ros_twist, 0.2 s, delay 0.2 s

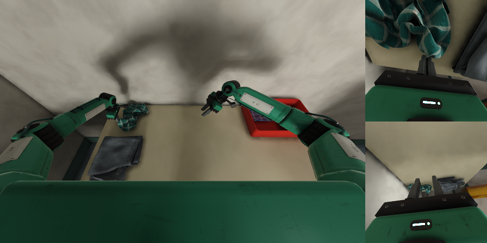R 613 -128 237, 0 52 -85, -100 -1 0, 32. L 670 483 75, 0 14 -99, -100 -1 0, 3. Base. Head 0 54. Camera 130 1 816, 58 0 -82, 0 -100 0

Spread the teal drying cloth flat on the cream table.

right_twist: {linear: {x: 0.000, y: 0.000, z: 0.000}, angular: {x: 0.00, y: 0.00, z: 0.00}}
right_gripper: {position: 0.032}
left_twist: {linear: {x: 0.000, y: -0.008, z: 0.015}, angular: {x: -0.02, y: 0.00, z: -0.01}}
left_gripper: {position: 0.002}
cmd_vel: {linear: {x: 0.000, y: 0.000}, angular: {z: 0.00}}
head: {pan: 0.00, tilt: 0.00}
